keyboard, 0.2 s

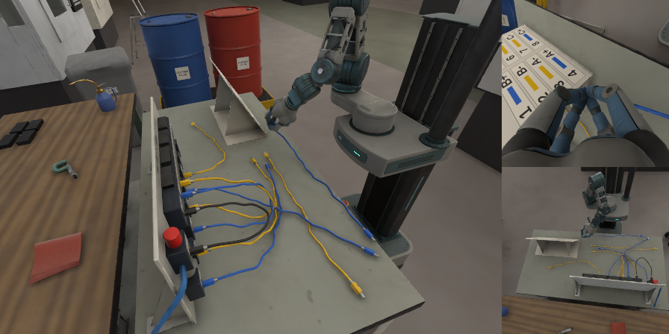R 59 539 911, -41 78 48, -18 44 -88, 2, tips 0 -8 158, 15 0 160, 0 13 161, -8 0 159. Base. Camera 632, -4 65 76, 100 6 0

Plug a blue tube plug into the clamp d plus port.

> a24 r10 s24 q8 l1 x2
